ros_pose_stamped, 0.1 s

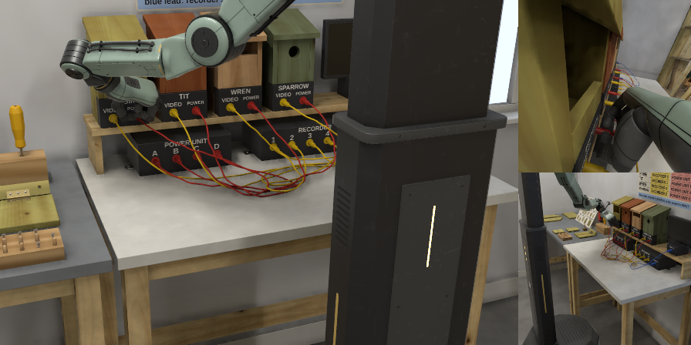R 634 291 146, 46 -12 -88, -9 -99 9, 2, tips 20 40 129, 25 67 131, 8 54 75, -13 51 67. Base. Camera -968 624 630, 86 -35 -36, -37 -93 1
pose: {position: {x: 0.6341, y: 0.2908, z: 0.1459}, orientation: {x: 0.969, y: -0.032, z: 0.240, w: 0.053}}
gripper: {position: 0.0015}
thumb: {thumb_x: 0.0195, thumb_y: 0.0399, thumb_z: 0.1288}
index: {index_x: 0.0246, index_y: 0.0669, index_z: 0.1315}
middle: {middle_x: 0.0080, middle_y: 0.0541, middle_z: 0.0754}
ring: {ring_x: -0.0134, ring_y: 0.0515, ring_z: 0.0670}
base: {forward: 0.0000, left: 0.0000, turn_left: 0.000}

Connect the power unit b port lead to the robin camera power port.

pose: {position: {x: 0.6205, y: 0.2906, z: 0.1588}, orientation: {x: 0.968, y: -0.024, z: 0.246, w: 0.049}}
gripper: {position: 0.0033}
thumb: {thumb_x: 0.0195, thumb_y: 0.0379, thumb_z: 0.1287}
index: {index_x: 0.0236, index_y: 0.0699, index_z: 0.1315}
middle: {middle_x: 0.0080, middle_y: 0.0540, middle_z: 0.0762}
ring: {ring_x: -0.0134, ring_y: 0.0515, ring_z: 0.0669}
